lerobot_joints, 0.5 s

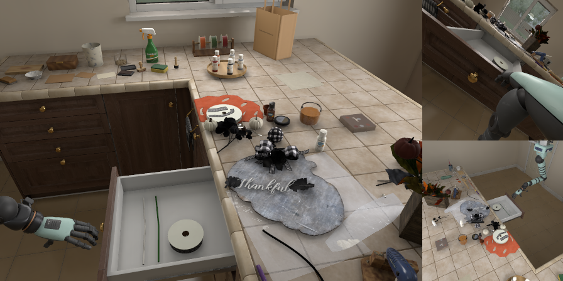R joints -77 -36 125 -2 -47 0, 37 259 845, 1 8 -100, 19 98 8, 96, tips 15 -30 113, 28 123 113, 5 124 113, -18 123 110, -43 116 92. Torso joints 446. Base. Camera 745 459 1672, -75 30 -59, 37 93 0
{"j1.pos": -76.8, "j2.pos": -36.1, "j3.pos": 125.1, "j4.pos": -2.2, "j5.pos": -47.4, "j6.pos": 0.2, "grip.pos": 100, "thumb_x.pos": 14.8, "thumb_y.pos": -30.2, "thumb_z.pos": 112.6, "index_x.pos": 27.9, "index_y.pos": 123.0, "index_z.pos": 113.0, "middle_x.pos": 5.0, "middle_y.pos": 124.3, "middle_z.pos": 113.4, "ring_x.pos": -17.9, "ring_y.pos": 123.2, "ring_z.pos": 110.3, "little_x.pos": -43.0, "little_y.pos": 116.5, "little_z.pos": 92.0, "t1.pos": 446.3, "forward.pos": 0.0, "left.pos": 0.0, "turn_left.pos": 0.0}

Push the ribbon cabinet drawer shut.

{"j1.pos": -78.1, "j2.pos": -25.8, "j3.pos": 114.6, "j4.pos": -0.7, "j5.pos": -46.4, "j6.pos": 0.0, "grip.pos": 100, "thumb_x.pos": 14.9, "thumb_y.pos": -30.6, "thumb_z.pos": 111.8, "index_x.pos": 28.0, "index_y.pos": 123.2, "index_z.pos": 112.6, "middle_x.pos": 5.0, "middle_y.pos": 124.3, "middle_z.pos": 113.4, "ring_x.pos": -17.7, "ring_y.pos": 123.2, "ring_z.pos": 110.1, "little_x.pos": -43.5, "little_y.pos": 117.6, "little_z.pos": 90.8, "t1.pos": 446.2, "forward.pos": 0.0, "left.pos": -0.1, "turn_left.pos": 0.0}
